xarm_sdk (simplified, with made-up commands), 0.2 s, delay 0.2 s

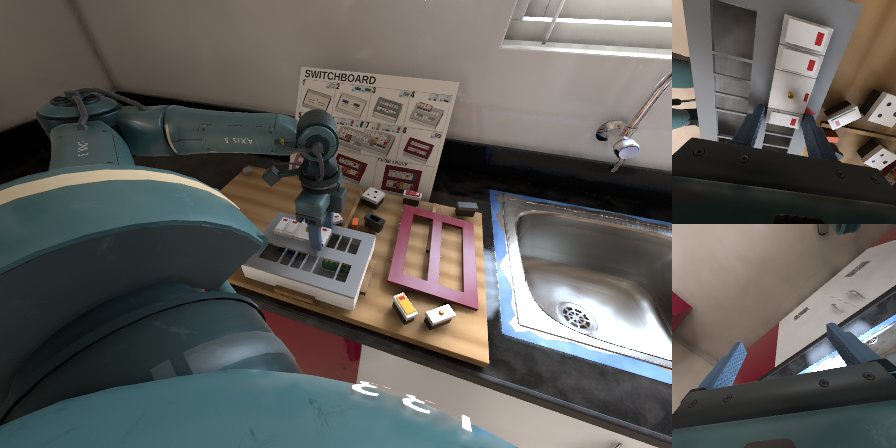R 390 -546 301, 0 0 -100, 0 100 0, 110. L 327 365 75, 0 0 -100, 88 47 0, 52. Base. Head 47 43. Camera 85 61 468, 49 54 -69, 74 -68 0
right.set_servo_cartesian([389.8, -545.7, 300.9, -180.0, 0.0, -179.9])
right.set_gripper_position(850)
left.set_servo_cartesian([326.7, 365.1, 75.5, 180.0, 0.0, 117.8])
left.set_gripper_position(401)
base.move(0.0, 0.0, 0.0)
head.move(47.4, 43.4)

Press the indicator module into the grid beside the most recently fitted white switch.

right.set_servo_cartesian([389.7, -545.7, 300.6, -180.0, 0.0, -179.9])
left.set_servo_cartesian([329.3, 350.4, 110.5, 180.0, 0.1, 114.7])
base.move(-0.1, 0.1, 0.0)
head.move(47.3, 43.3)
